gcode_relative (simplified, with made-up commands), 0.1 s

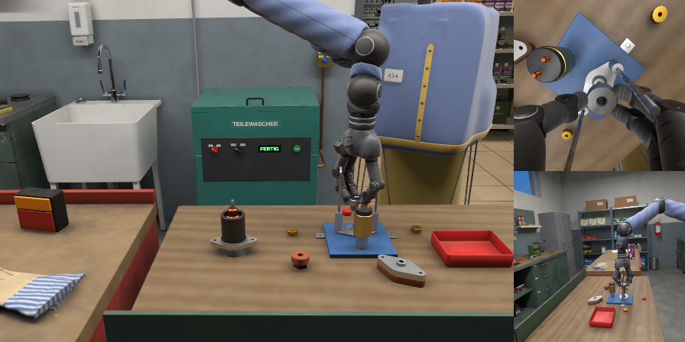R 666 45 115, 0 0 -100, -40 -92 -1, 30, tips 0 -26 176, 15 27 178, -15 27 178. Base. Camera 1693 437 578, -78 -53 -34, -56 83 -2

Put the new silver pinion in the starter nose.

G91 G1 X0.5 Y1.4 Z-1.9 A0.0 B0.0 C0.0 S15.3
